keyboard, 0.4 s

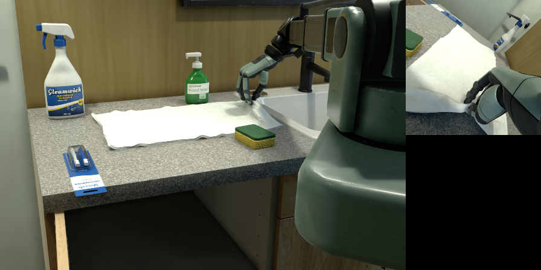R 151 371 1358, -5 100 2, -98 -4 -21, 0, tips 15 44 121, 27 52 124, 3 55 124, -12 51 122. Camera 419, 1 34 94, 100 -2 0

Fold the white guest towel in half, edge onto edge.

> a60 r24 s25 i1 index -1 -2 0 middle 0 -1 0
